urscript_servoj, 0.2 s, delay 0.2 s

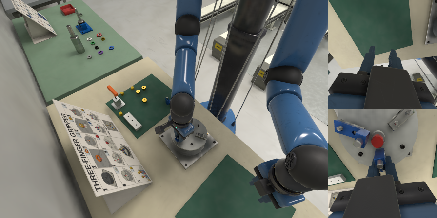R joints -40 29 55 0 -84 -133, 481 116 106, 0 0 -100, 12 99 0, 17. L joints 27 19 93 0 -111 -56, 490 426 223, 0 0 -100, -48 -88 0, 35. Torso joints 834. Base. Camera 730 320 763, -37 -44 -82, -72 69 -5
servoj([-0.6902, 0.5068, 0.9609, 0.0023, -1.4659, -2.3291]) # right
rq_move(209) # right
servoj([0.4757, 0.3249, 1.6160, 0.0020, -1.9405, -0.9784]) # left
rq_move(161) # left
set_torso([0.834])
set_base([0.000, 0.000, 0.0000])

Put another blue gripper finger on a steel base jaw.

servoj([-0.6891, 0.5041, 0.9634, 0.0024, -1.4652, -2.3301]) # right
rq_move(181) # right
set_base([0.000, 0.000, -0.0002])
